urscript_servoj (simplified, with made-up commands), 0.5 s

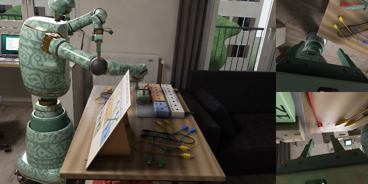R joints 83 42 -85 74 154 -81 116, 543 -146 60, -17 76 -63, -97 -23 0, 56. L joints 126 5 -91 106 -96 102 -112, 345 -50 240, 0 0 -100, 0 -100 0, 110. Torso joints 268. Base. Camera 255 -1636 582, 21 91 -36, 98 -21 6
right: servoj([1.4416, 0.7355, -1.4905, 1.2892, 2.6927, -1.4092, 2.0302])
right: rq_move(126)
left: servoj([2.2054, 0.0825, -1.5796, 1.8463, -1.6842, 1.7848, -1.9541])
left: rq_move(0)
set_torso([0.268])
set_base([0.000, 0.000, 0.0000])

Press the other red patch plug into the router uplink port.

right: servoj([1.3113, 0.6766, -1.3631, 1.2009, 2.6224, -1.4937, 2.0023])
right: rq_move(200)
left: servoj([2.2026, 0.0821, -1.5813, 1.8472, -1.6855, 1.7827, -1.9526])
set_torso([0.269])
